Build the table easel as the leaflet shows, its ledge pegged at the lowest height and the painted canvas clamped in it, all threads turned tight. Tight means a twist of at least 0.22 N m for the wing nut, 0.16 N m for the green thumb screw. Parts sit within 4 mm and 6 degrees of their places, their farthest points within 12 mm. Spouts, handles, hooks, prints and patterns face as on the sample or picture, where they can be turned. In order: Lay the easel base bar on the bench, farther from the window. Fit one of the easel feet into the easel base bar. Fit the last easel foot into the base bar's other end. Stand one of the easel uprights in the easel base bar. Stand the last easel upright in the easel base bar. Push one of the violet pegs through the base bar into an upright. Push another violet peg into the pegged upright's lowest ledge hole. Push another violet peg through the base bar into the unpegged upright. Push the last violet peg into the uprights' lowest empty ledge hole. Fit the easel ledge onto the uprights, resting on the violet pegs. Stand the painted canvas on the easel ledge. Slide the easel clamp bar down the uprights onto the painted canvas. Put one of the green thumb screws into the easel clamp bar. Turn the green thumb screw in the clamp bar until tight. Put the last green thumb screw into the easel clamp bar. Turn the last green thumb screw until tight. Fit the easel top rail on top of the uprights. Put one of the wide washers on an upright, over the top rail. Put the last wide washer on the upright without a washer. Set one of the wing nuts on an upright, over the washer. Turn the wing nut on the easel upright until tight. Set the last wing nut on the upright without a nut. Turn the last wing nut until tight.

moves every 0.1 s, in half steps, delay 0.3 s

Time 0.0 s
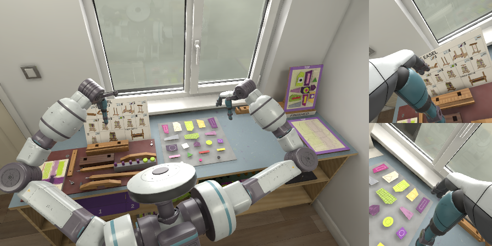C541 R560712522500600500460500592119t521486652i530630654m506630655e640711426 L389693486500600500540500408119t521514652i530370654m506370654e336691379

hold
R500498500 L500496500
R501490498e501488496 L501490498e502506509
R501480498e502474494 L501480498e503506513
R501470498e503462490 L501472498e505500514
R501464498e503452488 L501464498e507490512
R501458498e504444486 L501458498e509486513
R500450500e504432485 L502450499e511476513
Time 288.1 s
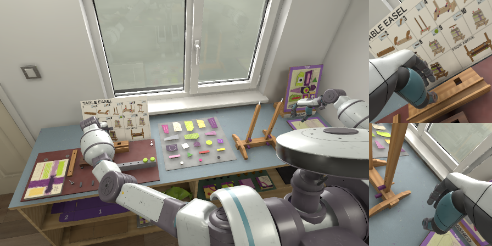C541 R683726526501600501441500580038t522529653i530587654m506587654e728678398 L376753495500600500520500402024t522462653i534418654m509418654e435693371

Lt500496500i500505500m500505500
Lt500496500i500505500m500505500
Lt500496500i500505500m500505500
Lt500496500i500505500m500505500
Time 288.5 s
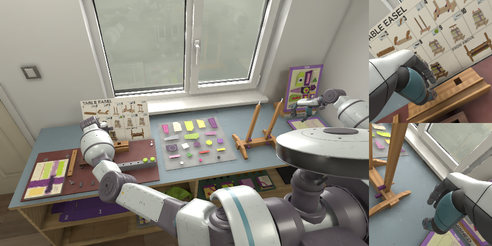C541 R683726526501600501441500580038t522529653i530587654m506587654e728678398 L376753495500600500520500402013t522456653i534422654m509424654e435693371

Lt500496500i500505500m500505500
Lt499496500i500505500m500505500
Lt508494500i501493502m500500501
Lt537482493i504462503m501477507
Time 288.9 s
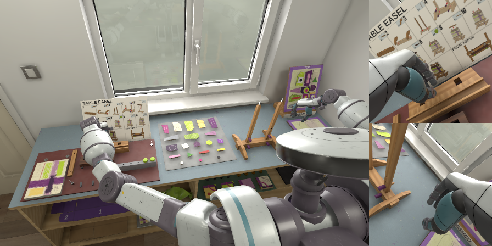C541 R683726526501600501441500580038t522529653i530587654m506587654e728678398 L376753495500600500520500402002t522452653i534429655m509431655e435693371

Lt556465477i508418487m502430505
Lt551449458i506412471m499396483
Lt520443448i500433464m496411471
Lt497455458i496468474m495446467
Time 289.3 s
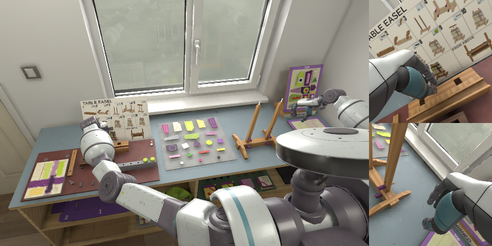C541 R683726526501600501441500580038t522529653i530587654m506587654e728678398 L376753495500600500520500402006t545440652i537408658m510420660e435693371

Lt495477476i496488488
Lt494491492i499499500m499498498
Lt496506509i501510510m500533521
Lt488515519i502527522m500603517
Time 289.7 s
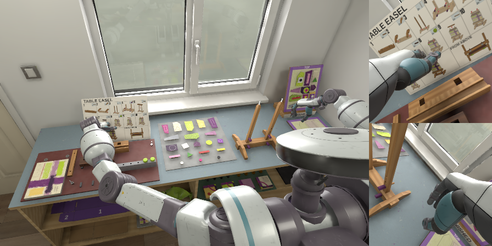C541 R683726526501600501441500580038t522529653i530587654m506587654e728678398 L376753495500600500520500402038t582383600i539328625m507321637e435693371

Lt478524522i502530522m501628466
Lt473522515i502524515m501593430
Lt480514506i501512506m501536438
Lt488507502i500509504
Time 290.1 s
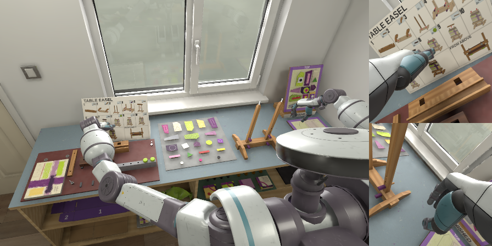C541 R683726526501600501441500580038t522529653i530587654m506587654e728678398 L376753495500600500520500402014t573381602i539336633m506356654e435693371

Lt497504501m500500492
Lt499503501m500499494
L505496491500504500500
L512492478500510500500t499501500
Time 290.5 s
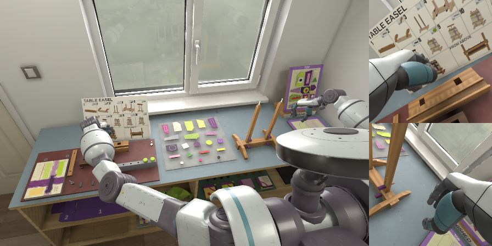C541 R683726526501600501441500580038t522529653i530587654m506587654e728678398 L376753495500600500520500402000t546402617i540360648m507451586e435693371

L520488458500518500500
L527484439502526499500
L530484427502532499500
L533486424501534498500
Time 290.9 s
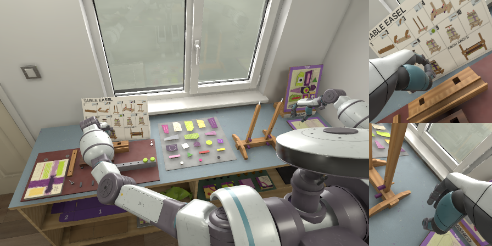C541 R683726526501600501441500580038t522529653i530587654m506587654e728678398 L377752492499600500515500401000t544404617i540364650m507450580e432695364

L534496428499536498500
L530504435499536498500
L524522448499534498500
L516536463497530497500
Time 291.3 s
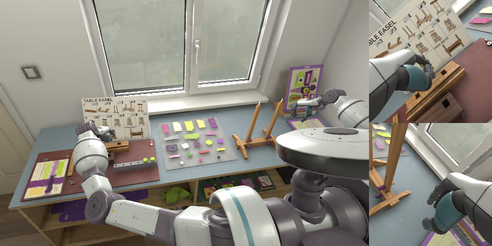C541 R683726526501600501441500580038t522529653i530587654m506587654e728678398 L384749477499600502493502400000t544404617i540364650m507450580e425698347

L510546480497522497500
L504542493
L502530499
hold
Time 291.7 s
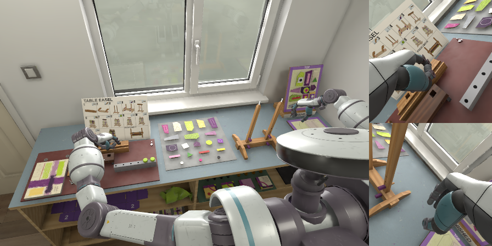C541 R683726526501600501441500580038t522529653i530587654m506587654e728678398 L388752468499600501472501404000t544404617i540364650m507450580e424699342

L501502498
hold
hold
hold
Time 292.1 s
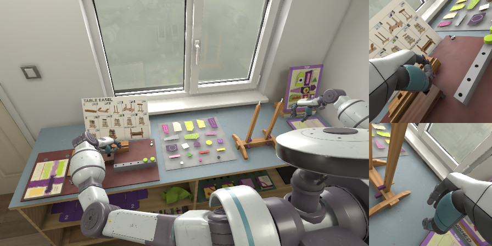C541 R683726526501600501441500580038t522529653i530587654m506587654e728678398 L389759467500600501468501405000t544404617i540364650m507450580e426701343

L499516504
L499532504
L501542504
L501540504
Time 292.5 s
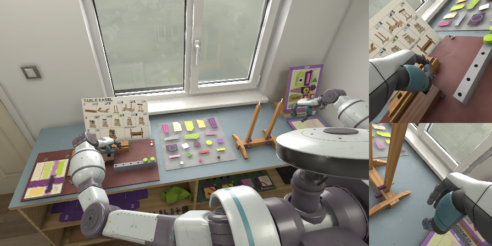C541 R683726526501600501441500580038t522529653i530587654m506587654e728678398 L389759467500600500468501405000t544404617i540364650m507450580e426701343

L501534502e505506505
L500528500
L496516507
L498508516
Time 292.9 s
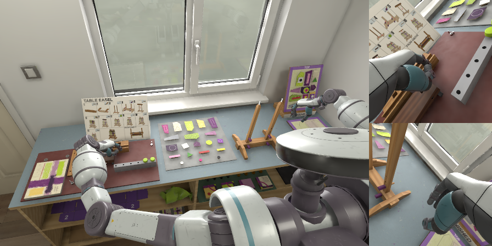C541 R683726526501600501441500580038t522529653i530587654m506587654e728678398 L389767468501600500468501405000t544404617i540364650m507450580e428704345

L497496520
L498486516
L498466508i499498499
L499448498
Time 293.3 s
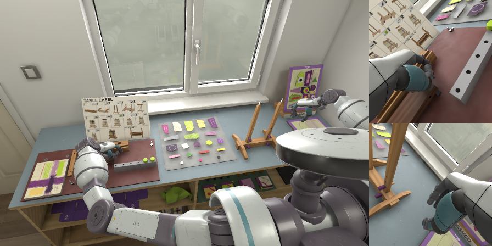C541 R683726526501600501441500580038t522529653i530587654m506587654e728679398 L388770469500600500468501405000t544404617i541365650m507450580e429704348

L500444494
L502456492
L501476496
hold
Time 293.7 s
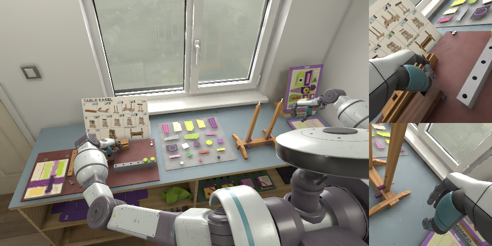C541 R683726526501600501441500580038t522529653i530587654m506587654e728678398 L388762471500600500468500405000t544404617i540364649m507450580e427701348

Li501501500
hold
hold
Lt500508510i499501501m500501505
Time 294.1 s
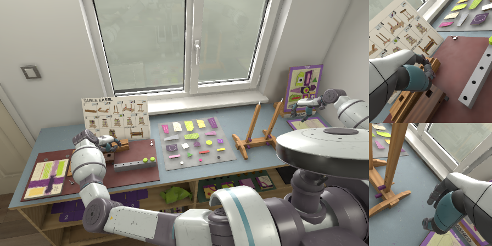C541 R683726526501600501441500580038t522529653i530587654m506587654e728679398 L388758470500600500468500405000t544404617i540363649m507450580e426701346

Lt496531528i497502503m500500527
Lt488576538i495502503m500468563
Lt484585528i495503502m501429567
Lt483579508i496505502m502431544
Lt488540498
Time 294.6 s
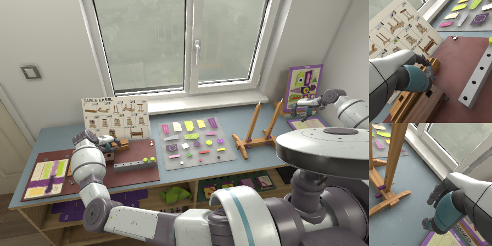C541 R683726526501600501441500580038t522529653i530587654m506587654e728679398 L388758470500600500468501405000t544413628i539364650m507452588e426701346

Lt492522495i499503501m501478500
Lt496509497m500487499
hold
hold
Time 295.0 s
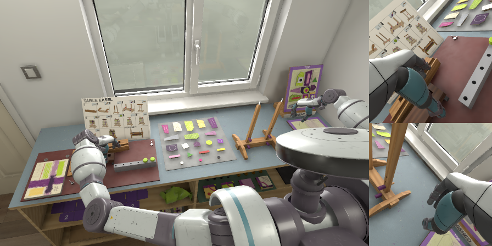C541 R683726526501600501441500580038t522529653i530587654m506587654e728679398 L388758470500600500468500405109t525505655i534369653m509383655e426701347

hold
L494490513500494500500t500494501i500504501m500502500
L488480530502486501500t500490502i500507501m500505501
L480466551502476501500t500488501i500510500m500509500
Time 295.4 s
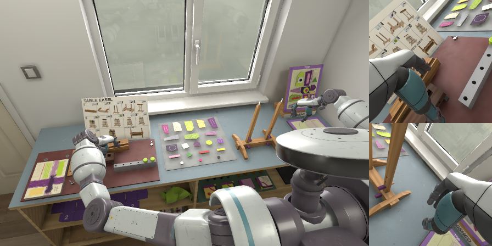C541 R683726526501600501441500580038t522529653i530587654m506587654e728679398 L388758470500600500468501405119t521514652i534371654m509370654e426701347

L473464563502466501500t500488500i500510500m500511500
L471462571502462501500t500489500i500510500m500511500
L473472569502460501500t500496500i500505500m500511500
L478486560500460500500t500497500i500505500m500505500
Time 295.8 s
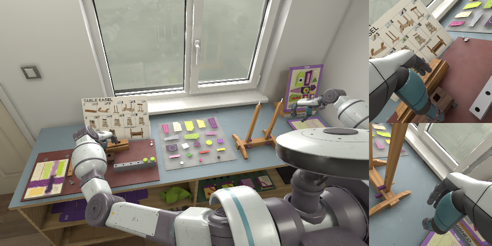C541 R683726526501600501441500580038t522529653i530587654m506587654e728679398 L385753478501600501480501402104t522503653i534380655m509377654e427699351

L483500549499460502500t500498500i500501500m500499500
L489520534499462504500t500494500i500502500m500499500
L494536523499466504500t500499500m500502500
L497548512499478502500t500498500i500502500m500503500e510510509
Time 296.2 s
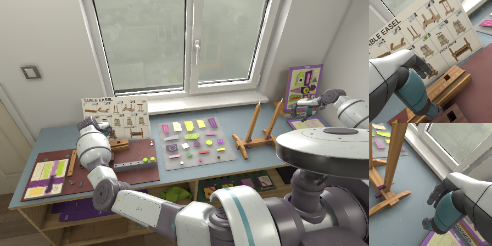C541 R683726526501600501441500580038t522529653i530587654m506587654e728679398 L380748492501600501512501401087t522495653i534388655m509388654e432694365

L498546506499490502500t500502500i500501500
L498530499m500501500
hold
hold
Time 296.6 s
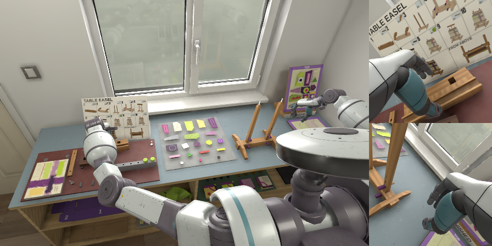C541 R683726526501600501441500580038t522529653i530587654m506587654e728678398 L379756495500600500528500404083t522493653i533390655m509389654e435696368

L500500500
hold
L500504500
L500516500
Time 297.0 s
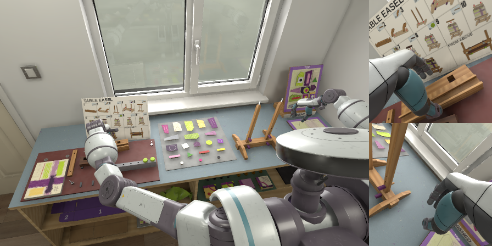C541 R683726526501600501441500580038t522529653i530587654m506587654e728678398 L379758495500600500528500404084t522494653i533390654m509389654e435696368

L500530500
L500536500
L500534500
L500530500
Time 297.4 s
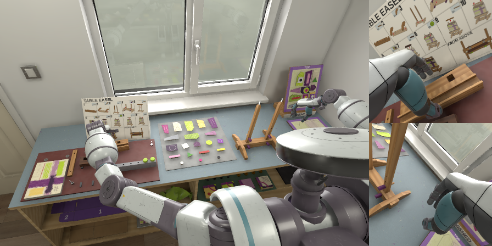C541 R683726526501600501441500580038t522529653i530587654m506587654e728678398 L379760495500600500528500404084t522494653i533390654m509389654e435697369

L500526500
L500514500
hold
hold
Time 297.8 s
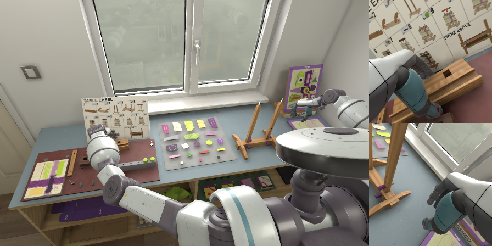C541 R683726526501600501441500580038t522529653i530587654m506587654e728678398 L379767495500600500528500404084t522494653i533390654m509389654e438699371

Lt500498500i500502500m500502500
Lt500495500i500505500m500505500
Lt500495500i500505500
Lt500495500i500505500m500505500
Lt499500500i500505500m500505500
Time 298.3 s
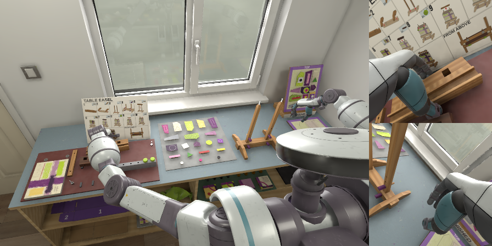C541 R683726526501600501441500580038t522529653i530587654m506587654e728678398 L379768495500600500528500404084t522494653i533390654m509390654e438699371

Lt500501500i500505500m500505500
Lt500494500i500503500m500502500
Lt501479499i500508500m500507499
Lt502465496i499513499m500513497
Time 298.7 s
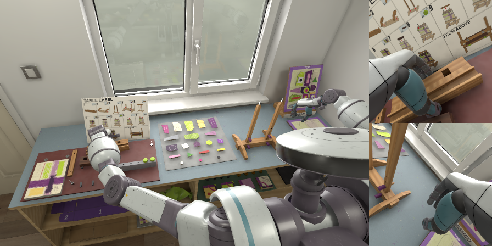C541 R683726526501600501441500580038t522529653i530587654m506587654e728678398 L379768495500600500528500404074t521490653i533396655m509396655e438699371

Lt503462494i499517498m500516496
Lt503462493i499519498m500518496
hold
Lm499518496
hold
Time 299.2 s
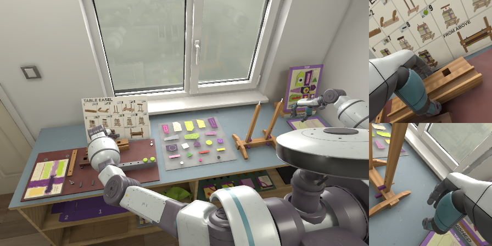C541 R683726526501600501441500580038t522529653i530587654m506587654e728678398 L379768495500600500528500404070t522487653i534397655m509397654e438699371

hold
L500482500
L500464500
L500444500
L500434500
L500440500
L500452500501500498500
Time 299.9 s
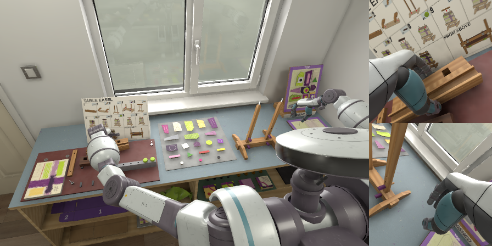C541 R683726526501600501441500580038t522529653i530587654m506587654e728678398 L379765495500600500528500404070t522487653i534397655m509397654e437699370

L501476498
hold
L500498500
hold
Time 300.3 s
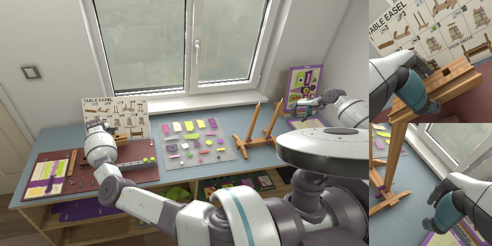C541 R683726526501600501441500580038t522529653i530587654m506587654e728678398 L379753495500600501528500404070t522487653i534397655m509397654e434695368

L504494499
L521490499
L541482501
L569472504e486510467
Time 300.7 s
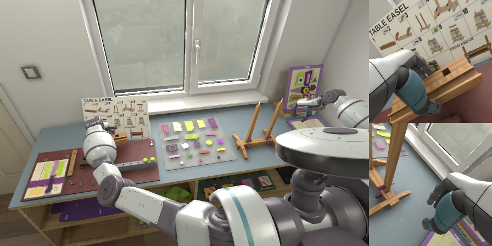C541 R683726526501600501441500580038t522529653i530587654m506587654e728678398 L379753495501600500528500404070t522487653i534397655m509397654e434695368

L592464506e485510465
L604458505e488508468
L609454504500502500500
L607452504
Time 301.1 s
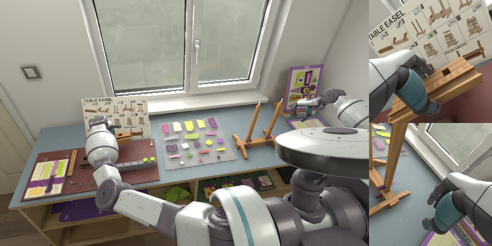C541 R683726526501600501441500580038t522529653i530587654m506587654e728678398 L387750496500600501528500404070t522487653i534397655m509397654e432697363

L606454506
L608452506
L608450506
L606450506
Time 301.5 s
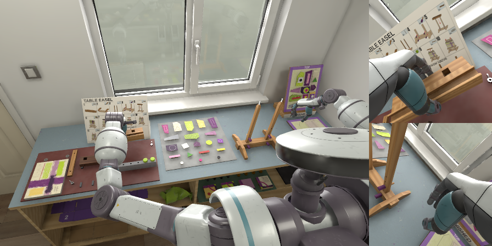C541 R683726526501600501441500580038t522529653i530587654m506587654e728678398 L408742496500600501528501404070t522487653i534397655m509397654e430699358

L606450506500502500500e509498519
L607450504e510496523
L607448504e515496531
L606450506e519500536
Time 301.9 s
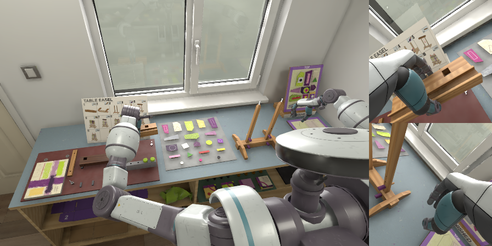C541 R683726526501600501441500580038t522529653i530587654m506587654e728679398 L430732498500600501528501404070t522487653i534397655m509397654e432701359

L604448505e522498541
L604448505498502501500e525498544
L606446506e528494549
L606448506e532494550
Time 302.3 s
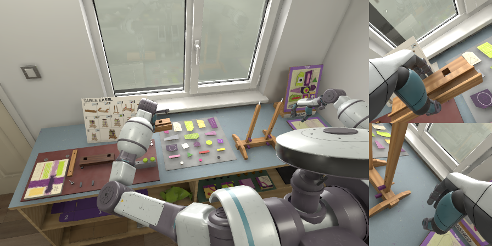C541 R683726526501600501441500580038t522529653i530587654m506587654e728679398 L455721499500600501527501404070t522487653i534397655m509397654e436700366

L607450504e536494551
L604448505e539492554
L606448506e541490556
L606448506
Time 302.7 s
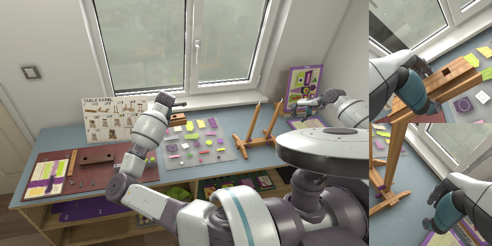C541 R683726526501600501441500580038t522529653i530587654m506587654e728679398 L474712500499600501526501403070t522487653i534397655m509397654e440700374

L605448503500502500500
L605450503
L607450504
L606448506e558476561
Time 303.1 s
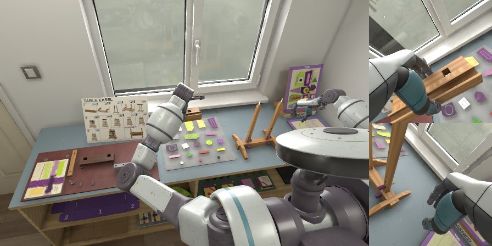C541 R683726526501600501441500580038t522529653i530587654m506587654e728678398 L496702501499600501526501403070t522487653i534397655m509397654e449698385

L607450504e559472559
L605450503e563472558
L607452504e567472557
L606450506500502500500
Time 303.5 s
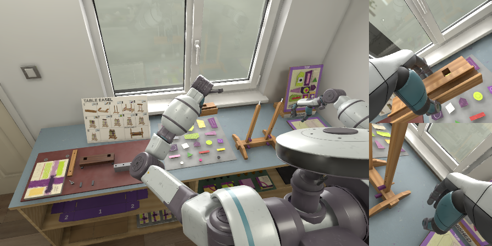C541 R683726526501600501441500580038t522529653i530587654m506587654e728678398 L520691502499600501525501403070t522487653i534397655m509397654e463693401

L606450506
L607454504
L609454502e566448547
L609454504e546416543
